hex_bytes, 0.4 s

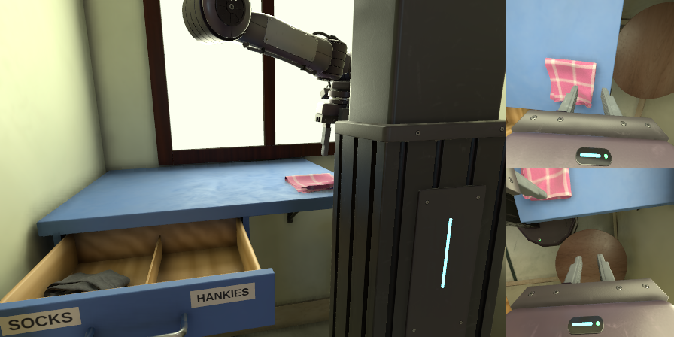R 355 90 857, -21 98 -3, -15 -1 99, 29. L 210 119 748, -9 99 6, 98 8 16, 43. Base. Camera 941, -1 21 98, 100 3 0

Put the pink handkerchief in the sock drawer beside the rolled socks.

800800800800800800BD17BA7EB99B8107F07999B2800800800
